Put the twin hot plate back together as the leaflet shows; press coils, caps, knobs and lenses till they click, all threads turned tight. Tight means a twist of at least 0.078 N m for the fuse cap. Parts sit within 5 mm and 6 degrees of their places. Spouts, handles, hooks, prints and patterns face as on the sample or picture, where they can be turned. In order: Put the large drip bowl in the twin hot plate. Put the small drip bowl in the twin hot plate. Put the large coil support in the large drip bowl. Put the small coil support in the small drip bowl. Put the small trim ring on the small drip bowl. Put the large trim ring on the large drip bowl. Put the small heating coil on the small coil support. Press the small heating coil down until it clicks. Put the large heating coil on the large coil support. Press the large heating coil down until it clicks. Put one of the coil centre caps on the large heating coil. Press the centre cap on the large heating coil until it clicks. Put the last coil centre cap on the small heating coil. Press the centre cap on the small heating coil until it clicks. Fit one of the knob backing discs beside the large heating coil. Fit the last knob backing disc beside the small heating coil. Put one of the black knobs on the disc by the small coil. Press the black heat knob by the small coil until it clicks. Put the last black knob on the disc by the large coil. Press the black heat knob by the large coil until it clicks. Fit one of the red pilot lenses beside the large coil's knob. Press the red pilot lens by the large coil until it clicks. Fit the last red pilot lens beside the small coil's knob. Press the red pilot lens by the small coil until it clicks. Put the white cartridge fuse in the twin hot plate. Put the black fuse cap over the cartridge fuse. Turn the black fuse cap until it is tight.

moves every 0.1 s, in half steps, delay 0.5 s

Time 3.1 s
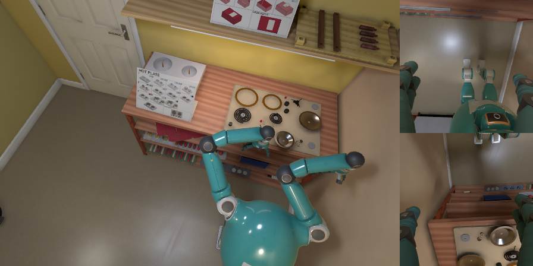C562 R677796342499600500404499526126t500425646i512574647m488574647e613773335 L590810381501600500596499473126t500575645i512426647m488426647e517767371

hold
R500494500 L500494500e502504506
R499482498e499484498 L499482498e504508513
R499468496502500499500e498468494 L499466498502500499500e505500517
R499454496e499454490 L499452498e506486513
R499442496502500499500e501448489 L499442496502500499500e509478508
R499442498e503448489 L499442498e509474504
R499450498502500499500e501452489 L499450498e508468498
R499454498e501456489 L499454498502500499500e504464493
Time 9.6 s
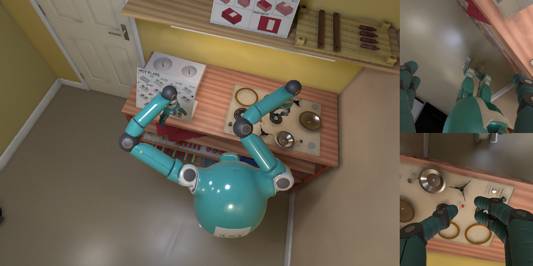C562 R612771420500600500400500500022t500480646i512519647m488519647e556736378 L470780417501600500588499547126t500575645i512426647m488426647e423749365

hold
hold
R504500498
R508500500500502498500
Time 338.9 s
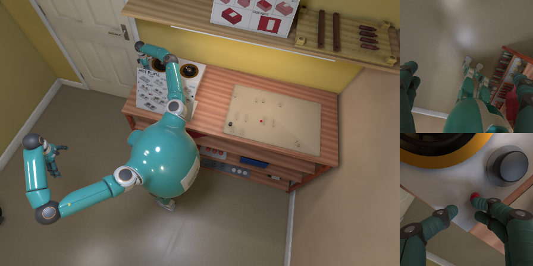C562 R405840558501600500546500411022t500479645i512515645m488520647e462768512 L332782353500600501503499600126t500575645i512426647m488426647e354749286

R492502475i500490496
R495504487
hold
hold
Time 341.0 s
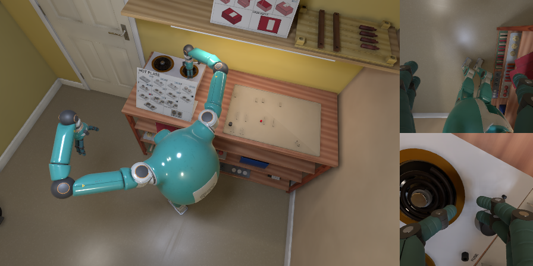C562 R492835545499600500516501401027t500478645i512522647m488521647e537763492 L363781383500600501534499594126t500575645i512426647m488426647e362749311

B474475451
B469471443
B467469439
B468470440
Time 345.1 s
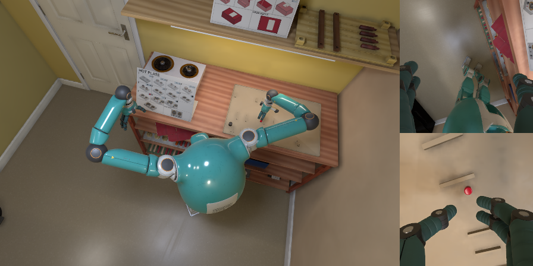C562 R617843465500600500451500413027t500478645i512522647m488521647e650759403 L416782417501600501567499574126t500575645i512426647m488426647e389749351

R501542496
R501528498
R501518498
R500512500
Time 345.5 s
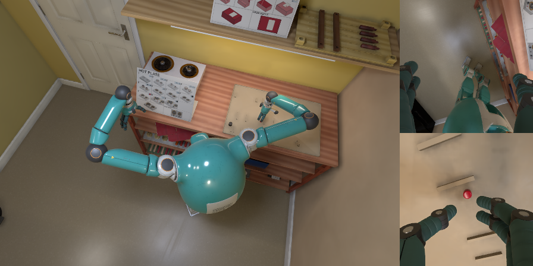C562 R618848464500600500451500413027t500478645i512522647m488521647e650759403 L416782417501600500567499574126t500575645i512426647m488426647e389749351

hold
hold
hold
R501502503t500504500i500496500m500496500
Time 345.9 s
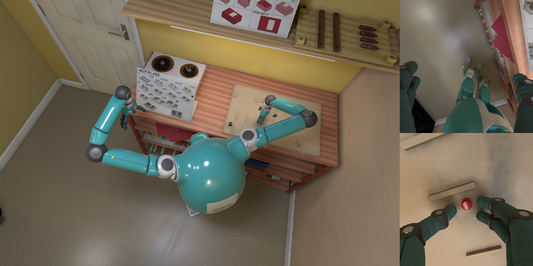C562 R618856464500600500451500413027t500478645i512522647m488521647e649759407 L416782417501600500567499574126t500575645i512426647m488426647e389749351

R501500503i500495500
Rt500505500m500495500
R501500503501500498500t500505500i500495500m500495500
Ri500495500m500495500
Rt500504500i500495500m500495500
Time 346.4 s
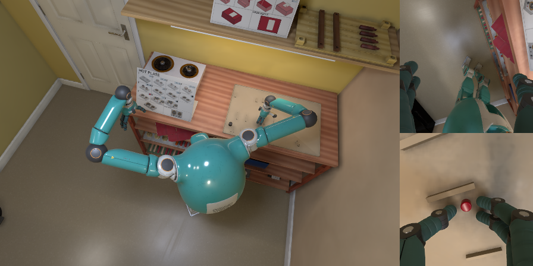C562 R618856464499600500451500413027t500478645i512522647m488521646e649759407 L416782417501600500567499574126t500575645i512426647m488426647e389749351

Rt500504500i500495500m500494500
Rt500505500i500495500m500494500
Rt500499500i500499500m500494500
Ri500500499m500494499
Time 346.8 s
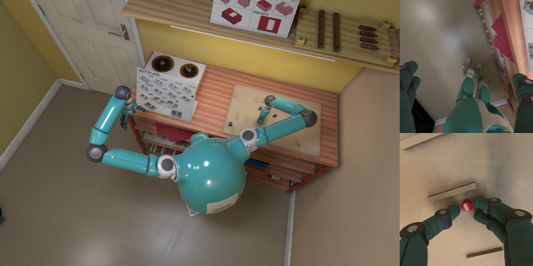C562 R618856464500600500451500413016t500484645i512516647m488517647e649759407 L416782417501600500567499574126t500575645i512426647m488426647e388749351

Rm500494500
Rt500503499i500497499m500499499
Rt500506498i500494498m500498498
Rt500509497i500492498m500496498
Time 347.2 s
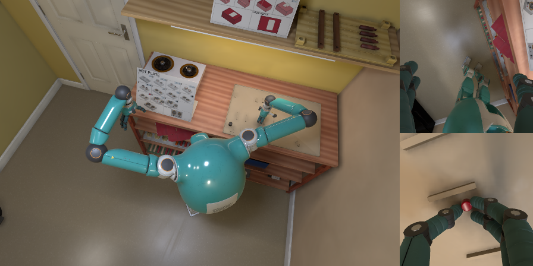C562 R618856464500600500451500413009t500487646i512513648m488512647e649759407 L416782417501600501567499574126t500575645i512426647m488426647e389749351

hold
Ri500492497
hold
R500498500i500491497
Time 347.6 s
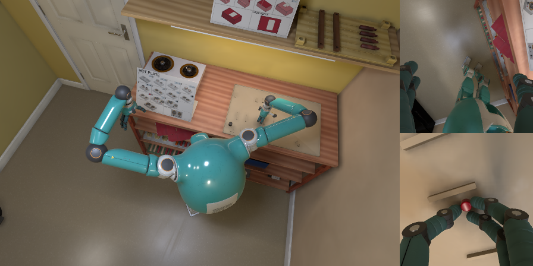C562 R618856464500600500451500413008t500485645i512513647m488507646e649759407 L416782417501600500567499574126t500575645i512426647m488426647e389749351

R500480500
R497456501
R490432511
R476416526499502502500
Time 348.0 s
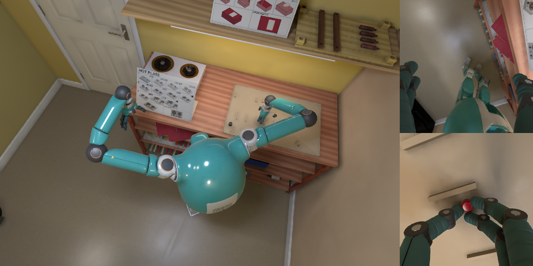C562 R618856464500600500451500413003t500488645i512513647m488504645e649759407 L416782417501600500567499574126t500575645i512426647m488426647e389749351

R458416547
R438428567498504499500
R424452584498506499500
R417474592500506500500e448496605
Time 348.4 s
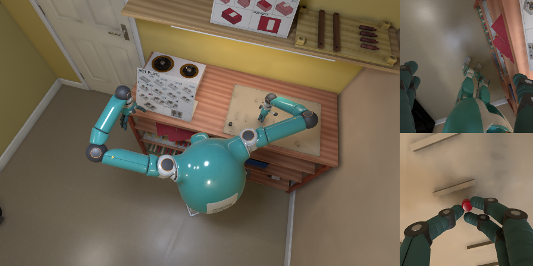C562 R618850464500600500451500413003t500488645i512513647m488503645e649758405 L416782417501600500567499574126t500575645i512426647m488426647e389749351

R414490595503508499500
R414496595503508499500
R412504592500508500500
R414502595502508501500
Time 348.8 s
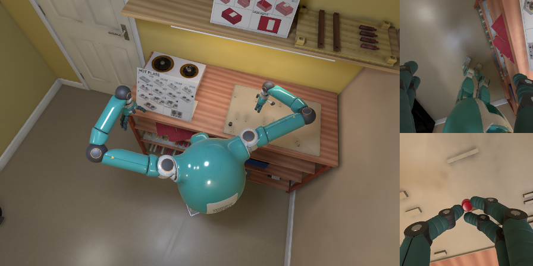C562 R607833475500600500449500414003t500488645i512513647m488503645e647758411 L416782417501600500567499574126t500575645i512426647m488426647e389749351

R418500590503508499500
R422500583503506499500
R432498572502504501500
R445500559t500505498i500490496
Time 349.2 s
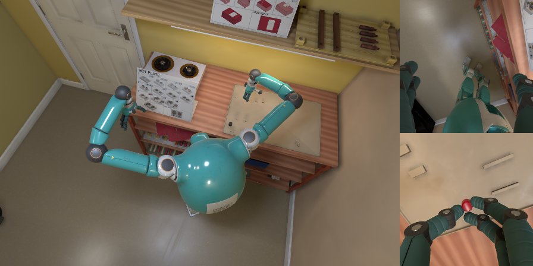C562 R588831495500600499444499417003t500488645i512513647m488503645e635757434 L416782417501600500567499574126t500575645i512426647m488426647e389749351

R461500546502502501500e441506530
R472500531
R486498516
R496500505
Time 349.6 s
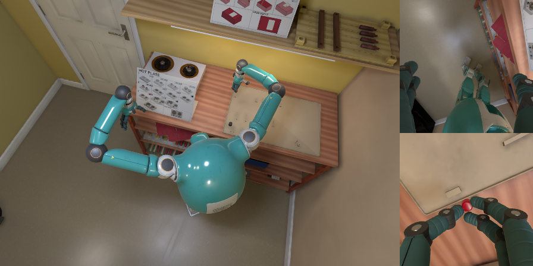C562 R571831514500600499440500420003t500488645i512513647m488503645e615760452 L416782417501600500567499574126t500575645i512426647m488426647e389749351

hold
hold
R500500500 B500500501
B502502509
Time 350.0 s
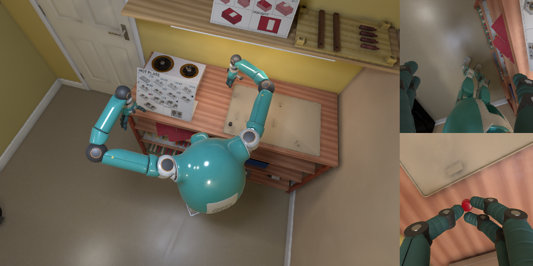C562 R562831523500600500439499421003t500488645i512513647m488503645e602762459 L416782417501600500567499574126t500575645i512426647m488426647e389749351

B505505524
B508509541
B510512555
B512514563
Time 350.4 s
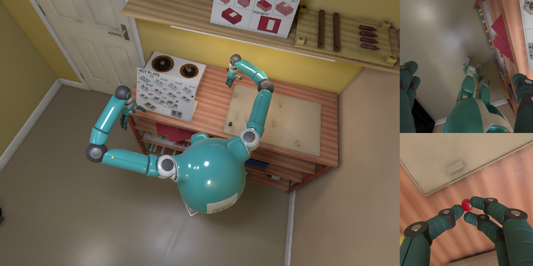C562 R562831523500600500439500421003t500488645i512513647m488503645e601763459 L416782417501600500567499574126t500575645i512426647m488426647e389749351

B512514566
B511513564
B510512557
B508509545
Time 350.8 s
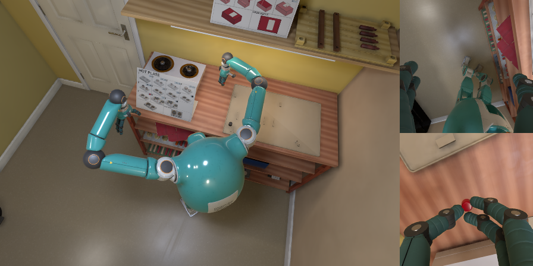C562 R545831527499600500446500416003t500488645i512513647m488503645e592763466 L408782409500600500561499580126t500575645i512426647m488426647e387749343

B506506529
B502502512
hold
hold
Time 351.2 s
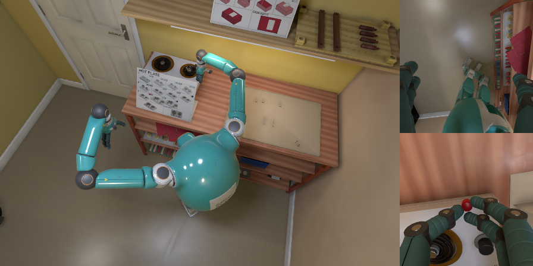C562 R504831531500600500463500407003t500488645i512513647m488503645e562763480 L393782388501600501544499590126t500575645i512426647m488426647e385749320

hold
hold
hold
hold
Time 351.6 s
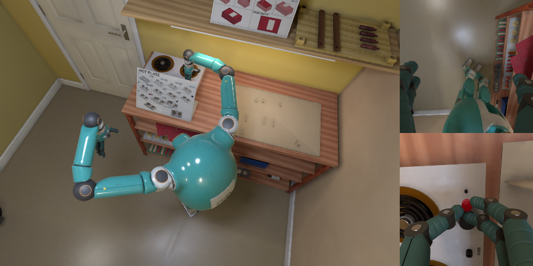C562 R488831531500600500470500405003t500488645i512513647m488503645e547763485 L388782380501600501537499593126t500575645i512426647m488426647e386749309

Rt500504499i500489496
hold
hold
R500514500497500500500
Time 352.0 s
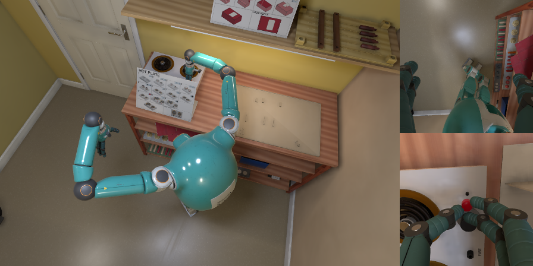C562 R489831531500600500470500405003t500488645i512513647m488503645e548763484 L388782380500600501537499593126t500575645i512426647m488426647e386749309

R500528500492500501500
R500534500492500501500
R500532500494500501500
R500526500497500500500
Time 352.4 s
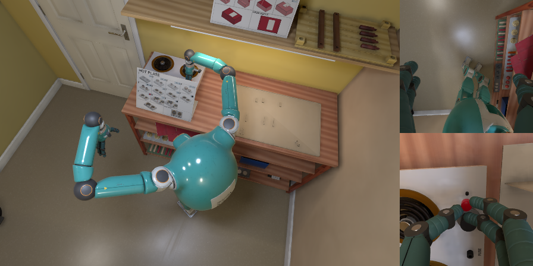C562 R489831531500600500470500405004t500487646i512512647m488503645e548762485 L388782380500600501537499593126t500575645i512426647m488426647e386749309

R500520500
hold
hold
R502500501
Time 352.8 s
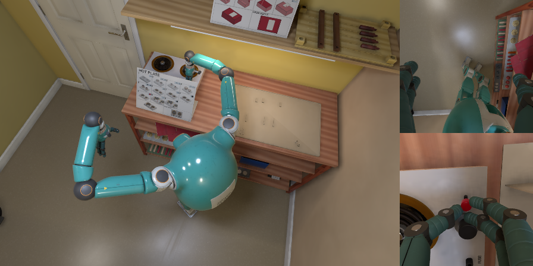C562 R489837530499600495470495405004t500487646i512512647m488503645e546766485 L388782380500600501537499593126t500575645i512426647m488426647e386749309

hold
hold
hold
R500502500
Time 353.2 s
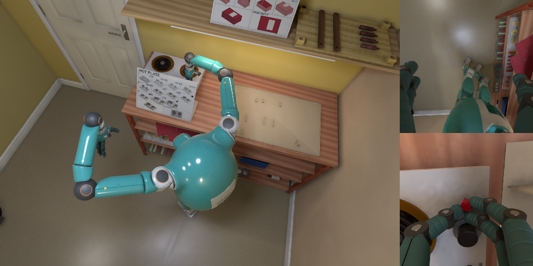C562 R489840530499600494470494405004t500487646i512512647m488503645e545768485 L388782380500600501537499593126t500575645i512426647m488426647e386749309

R498506499
R498508499
R500510500
R501512498
R500512500
R500510500
R500500500
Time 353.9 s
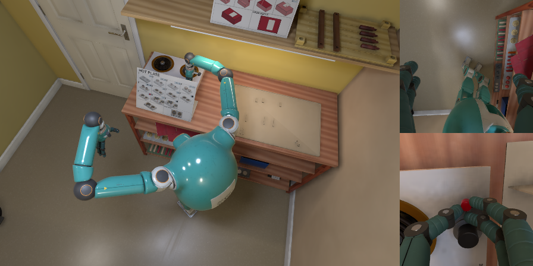C562 R489841530499600494470494405004t500487646i512512647m488503645e545768486 L388782380500600501537499593126t500575645i512426647m488426647e386749309

hold
hold
hold
hold
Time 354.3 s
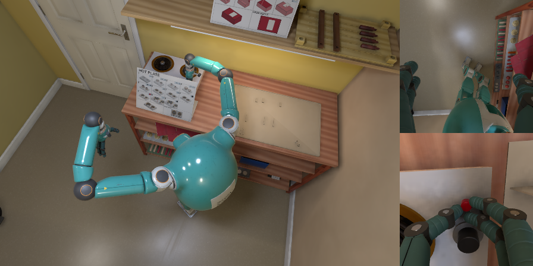C562 R489842530499600494470494405004t500487646i512512647m488503645e545769486 L388782380500600501537499593126t500575645i512426647m488426647e386749309

hold
R498500499t500504499i500494498
R498498499t500501500i500499500
Rt500499500i500501500m500501500
Rt500498500i500502500m500503500
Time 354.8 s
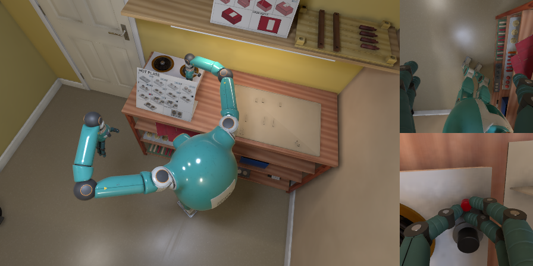C562 R489842530499600494470494405004t500487646i512512647m488503645e545769486 L388782380500600501537499593126t500575645i512426647m488426647e386749309

Rt500497499i500503499m500504500
Rt500495499i500505499m500508500
Rt500495500m500511502
Rt500498500i500503500
